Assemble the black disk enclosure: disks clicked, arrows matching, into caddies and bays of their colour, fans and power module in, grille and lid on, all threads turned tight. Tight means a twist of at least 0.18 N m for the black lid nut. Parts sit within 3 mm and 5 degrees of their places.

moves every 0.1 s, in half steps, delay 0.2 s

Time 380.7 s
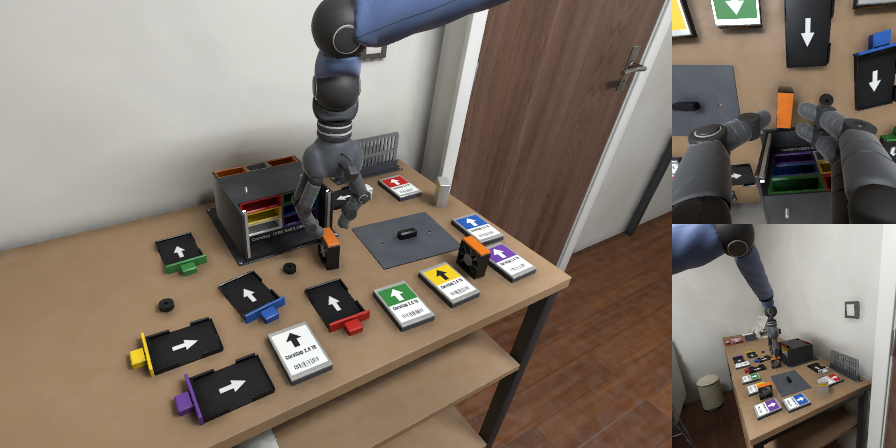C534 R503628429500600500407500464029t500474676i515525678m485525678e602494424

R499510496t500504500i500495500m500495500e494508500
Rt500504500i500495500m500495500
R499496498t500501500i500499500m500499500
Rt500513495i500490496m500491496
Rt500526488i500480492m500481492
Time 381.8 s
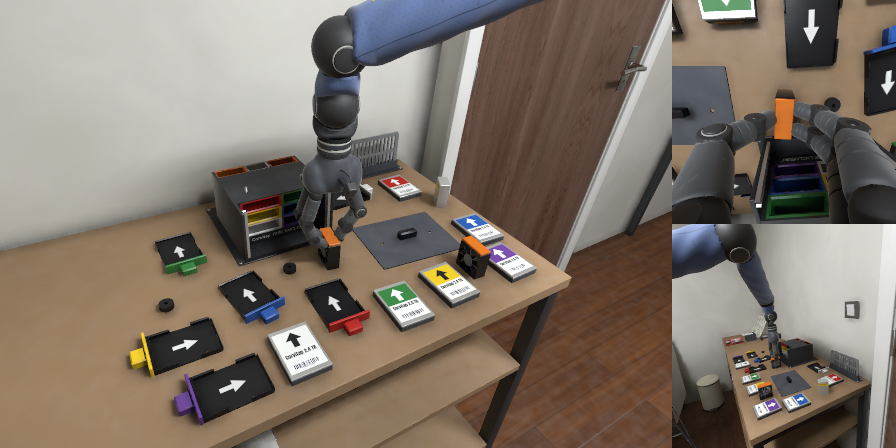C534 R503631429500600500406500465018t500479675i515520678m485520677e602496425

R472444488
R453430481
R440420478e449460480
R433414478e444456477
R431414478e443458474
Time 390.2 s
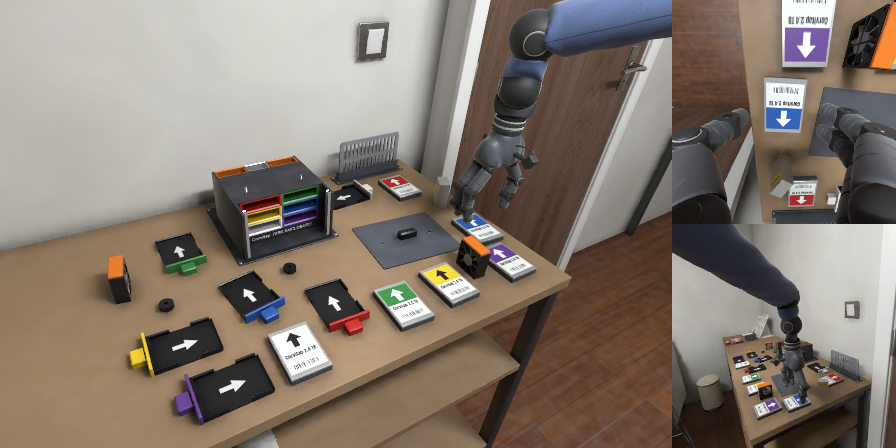C534 R589630460498600499411497455092t500442677i515556678m485557678e680501416

hold
R497496497
R495496497
hold
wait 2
R501508498t500505500i500496500m500495500
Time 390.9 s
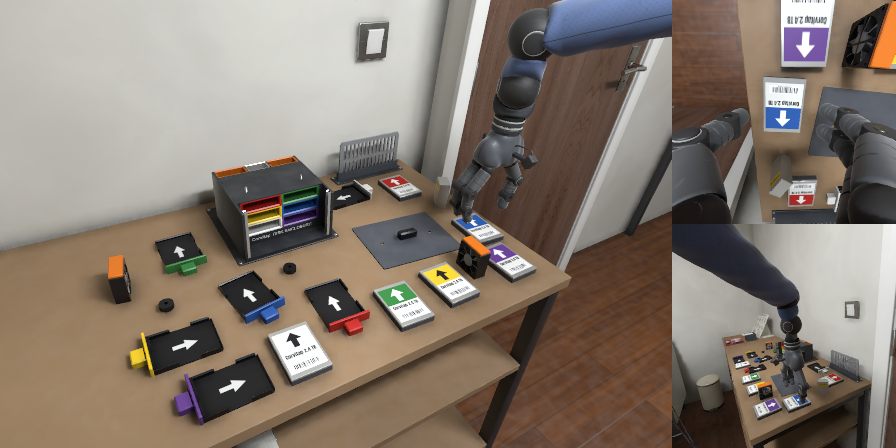C534 R588630460498600499411498455092t500442677i515556678m485557678e680501416

R501520498
R499538498500498500500t500505500i500495500m500495500
R499550498t500505500i500495500m500495500
R499544498t500505500i500495500m500495500e496542507
R501530498t500505500i500495500m500495500e501540504
R501512498t500505500i500495500m500495500e504524501
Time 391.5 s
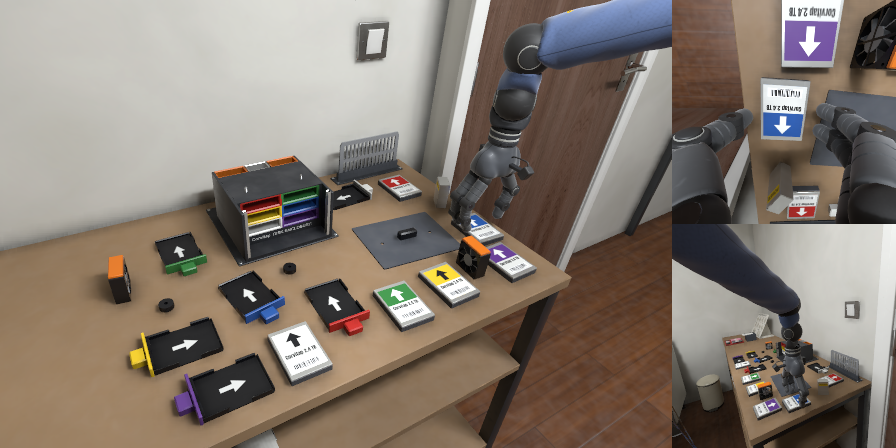C534 R588640460498600498411498454078t500449677i515550678m485550678e678507418

Rt500505500i500495500m500495500e502512501
Rt500505500i500495500m500495500
Rt500505500i500495500m500495500
Rt500506499i500495499
Rt500520496i500485497m500485498
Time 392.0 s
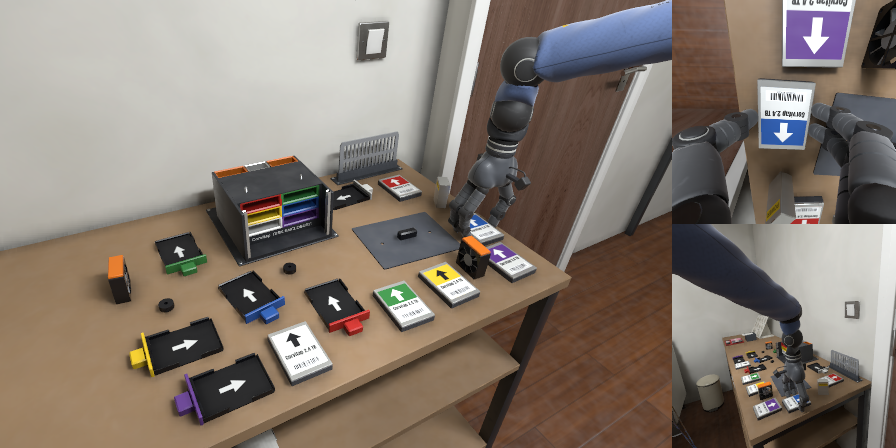C534 R588642460498600499411497454066t500455677i515544678m485544678e679510418

Rt500534490i500475494m500475494
Rt500538488i500471493m500471493
Rt500538487i500469492m500469492
hold
R499492498
R497480497
R493468494
R478462488
R458462478500498500500
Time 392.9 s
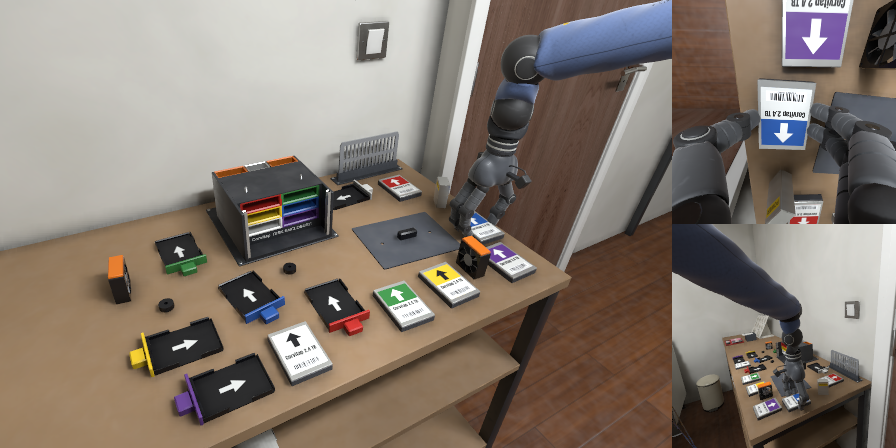C534 R588639460498600499411497454063t500457676i515543678m485543678e679509417

R432466467500496500500e457484515
R412474456500496500500e439484521
R403480451500496500500
R403482451500494500500
R401482451500494500500
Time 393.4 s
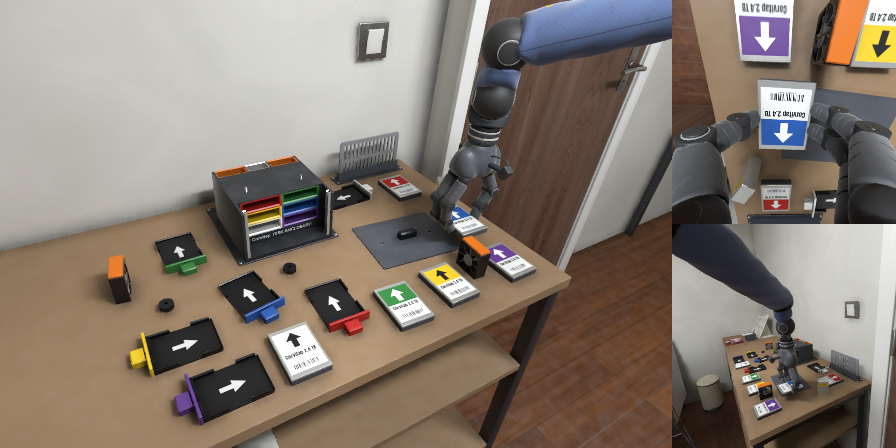C534 R570633452498600499412498452063t500457676i515543678m485543678e667505421

R401482451500496500500e418492520
R401486451500496500500e417490517
R401488451500494500500e417496515
R402492449499494502500e414502512
R402494449499494502500
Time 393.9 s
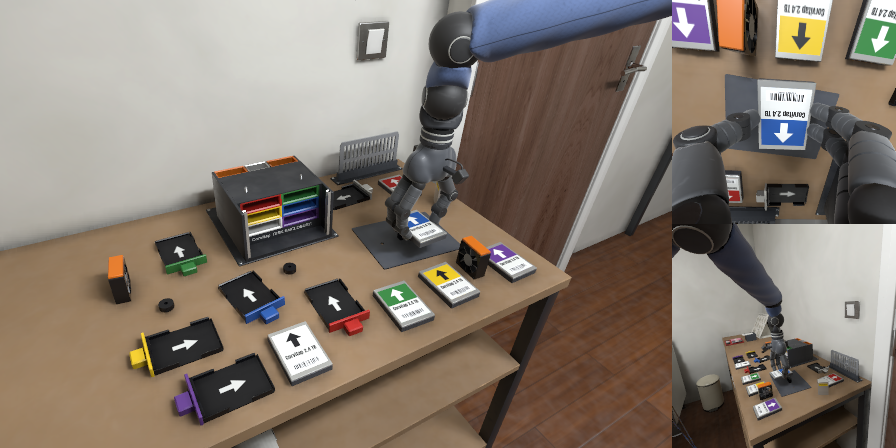C534 R544630440498600499415498448063t500457676i515543678m485543678e645503426

R401494451
R401494451500496500500e403508505
R401496451500494500500e404504501
R402496449499494502500e402506496
R403500451499494502500e406510494
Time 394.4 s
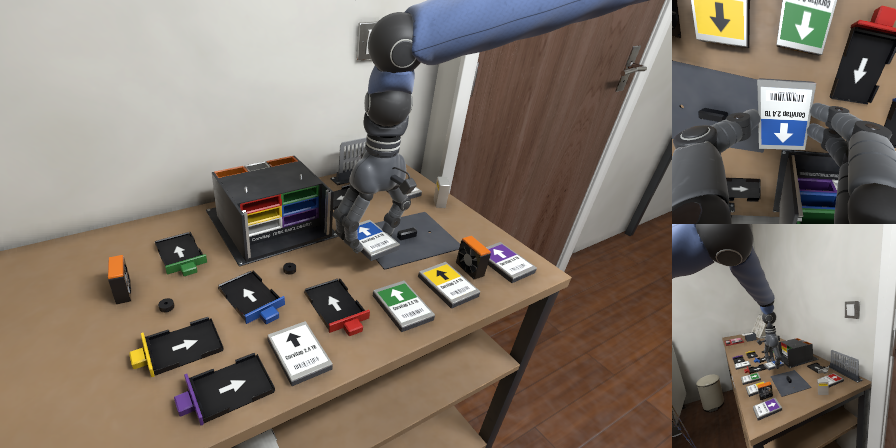C534 R518629427498600499417498444063t500457676i515543678m485543678e621503428

R401498451e403512491
R401502451500496500500e402514488
R401502451500494500500e405514485
R403504451e402512478
R404506449501496502500
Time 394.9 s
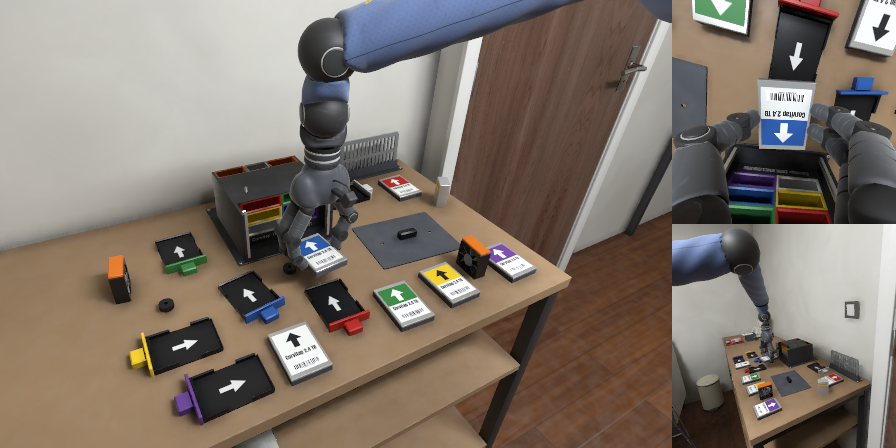C534 R490631414499600498420498440063t500457676i515543678m485543678e595505425

R405504452501494502500
R412504456
R433504465500496500500
R457500476e457508484
R480498489e479502492
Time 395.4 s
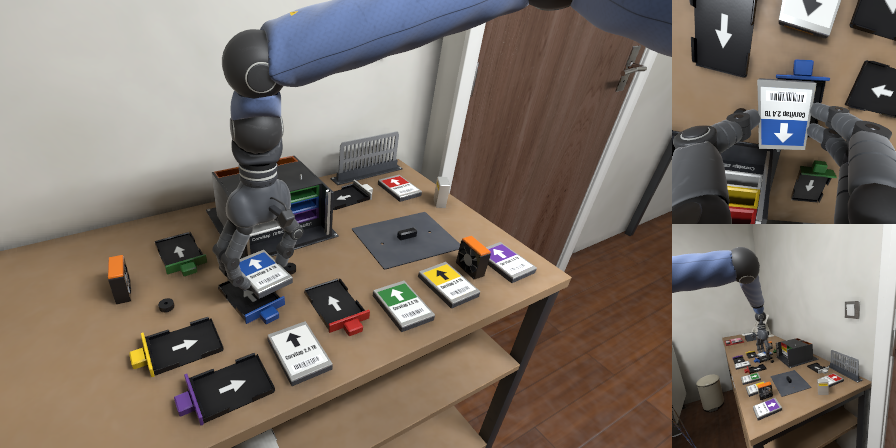C534 R468633403499600498422498437063t500457676i515543678m485543678e572509418

R495496495
hold
hold
R499510498501498502500
R497522495
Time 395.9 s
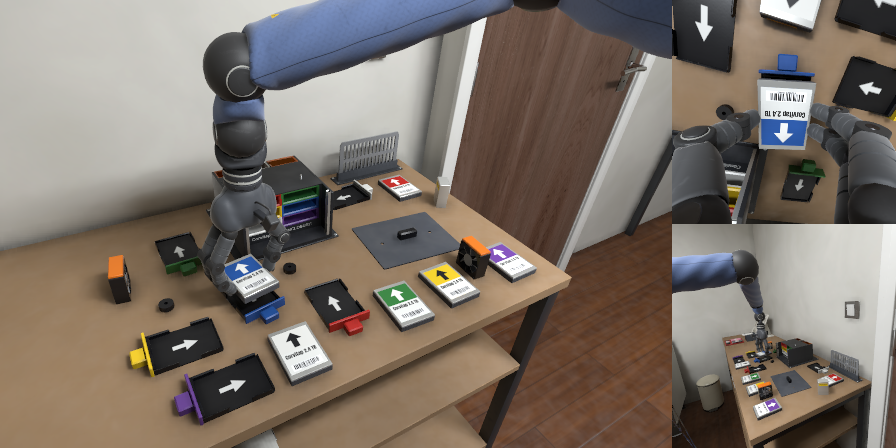C534 R467633402498600498423497437063t500457676i515543678m485543678e569508417

R499532496
R499532496501500502500
R501530496
R501526498
R501520498
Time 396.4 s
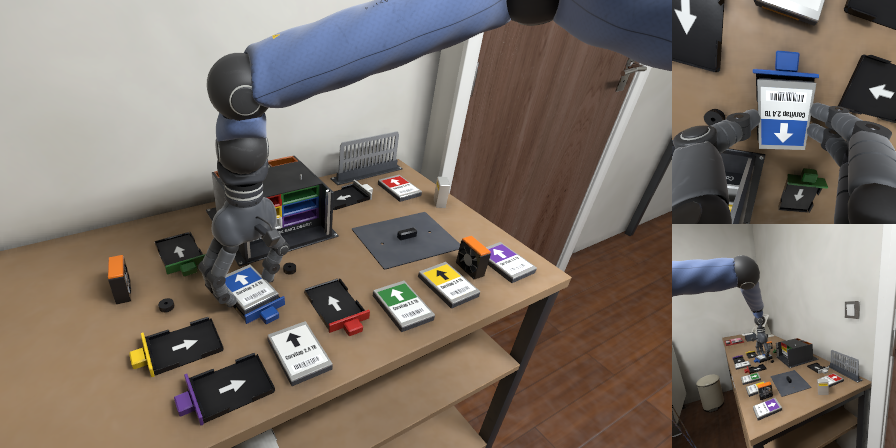C534 R467642402496600499423496436063t500458676i515543678m485543678e569514418

R501524498
R501524498
R501524498
hold
R501522498501500498500
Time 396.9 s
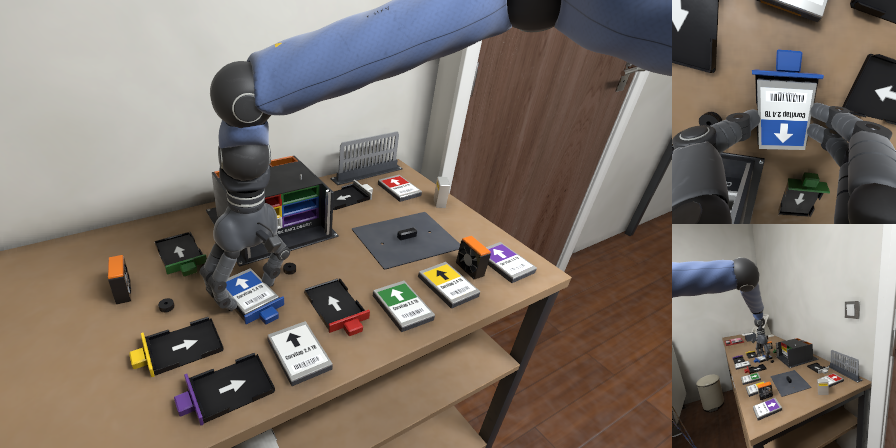C534 R466642402496600499423496436063t500458675i515543677m485543678e569515418

hold
hold
R501508498501500496500t500520496i500484498m500484498e489498495
R499494498502500494500t500501500i500500501m500500501
R497492497t500499500i500501500m500501500
R499492496t500498500i500502500m500502500
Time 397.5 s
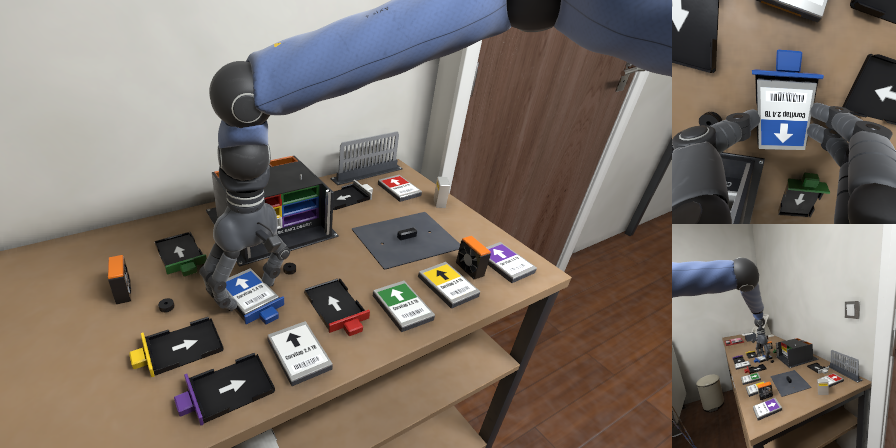C534 R466642402498600499423497436065t500456676i515544678m485544678e568514417

R510494486t500497500i500503500m500503500
R519494476t500493500i500508500m500508500
R526498465t500490500i500508500m500508500
R529500460t500493501
R523506467
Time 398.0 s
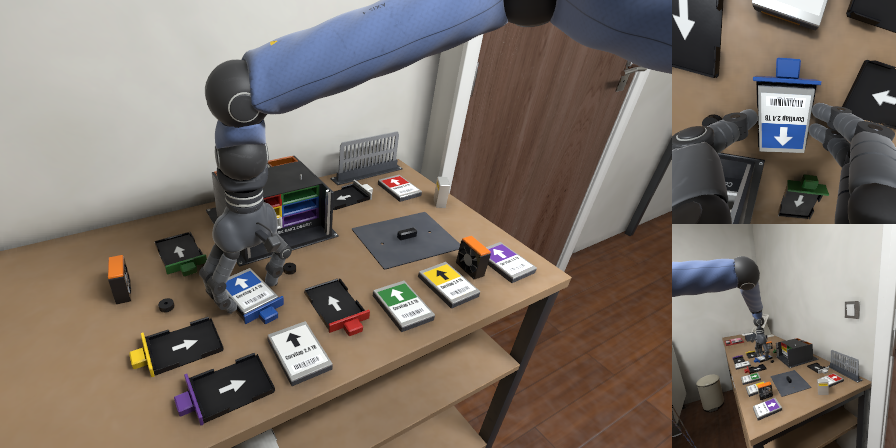C534 R469641398498600500423498436080t500449676i515551678m485551678e570513418

R513508481i500501500m500501500
R506506491
hold
hold
hold
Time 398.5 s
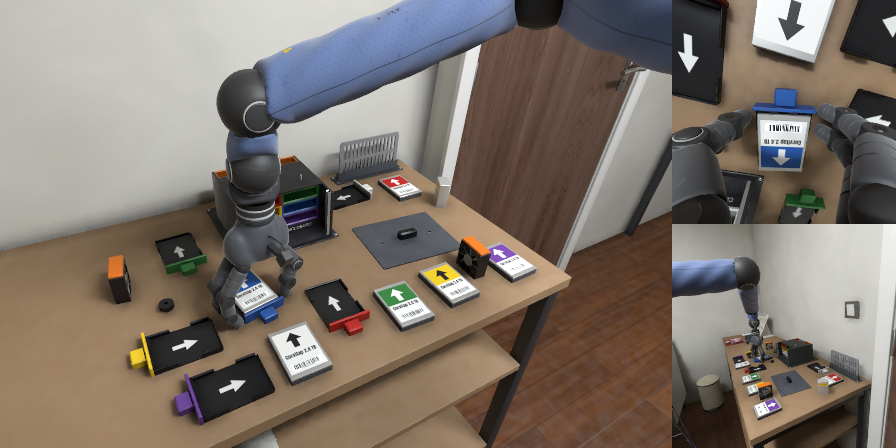C534 R473643394499600500423499436086t500445677i515553678m485553678e571514418

Rt500508500i500492500m500491500
R499500498t500512500i500488500m500488500
Rt500512500i500488500m500488500
R499502498t500501500i500501500m500501500
Rt500513498i500491499m500492499
Rt500528494i500480497m500481497
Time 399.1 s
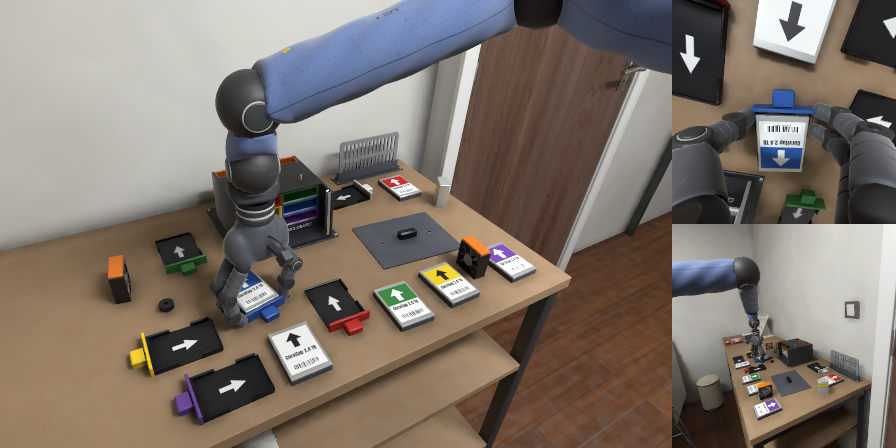C534 R473643394499600500423499436073t500451677i515547678m485546678e571514418

Rt500538490i500471494m500472494
Rt500537490i500471494
Rt500539489i500468493m500470493
hold
R499500496
hold
R499492498
R499480498e506486502
